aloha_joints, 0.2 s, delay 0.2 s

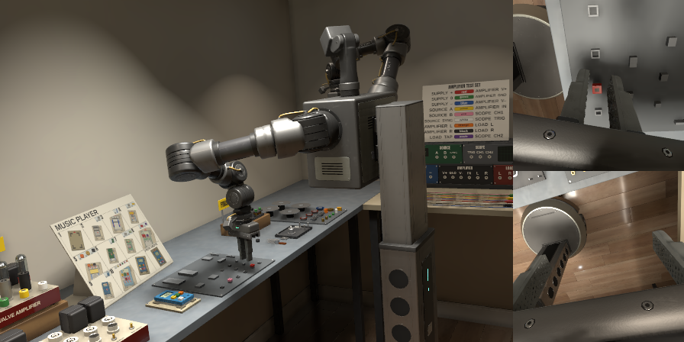R joints 9 135 5 128 -69 43 135, 306 -466 436, 0 0 -100, 0 -100 0, 110. L joints 83 33 -114 127 -71 -22 79, 364 225 52, 0 0 -100, 97 -23 0, 21. Torso joints 789. Base. Camera -642 1603 623, 55 -82 -16, -83 -55 -9
[1.442, 0.582, -1.982, 2.224, -1.242, -0.376, 1.371, 0.19, 0.157, 2.361, 0.091, 2.239, -1.201, 0.756, 2.360, 1.00, 0.789, 0.000, 0.000, 0.000]

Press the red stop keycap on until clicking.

[1.409, 0.492, -1.965, 2.192, -1.256, -0.389, 1.673, 0.19, 0.158, 2.361, 0.090, 2.240, -1.201, 0.756, 2.360, 1.00, 0.789, 0.000, 0.000, 0.000]
